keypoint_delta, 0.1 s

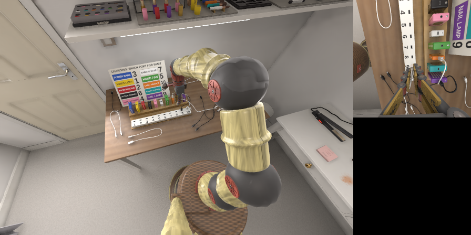R 17 662 524, 3 100 0, -25 1 97, 7. Base. Camera 826, 0 86 51, 100 0 0

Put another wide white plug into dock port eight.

R491529496501500510505499496 B500500500
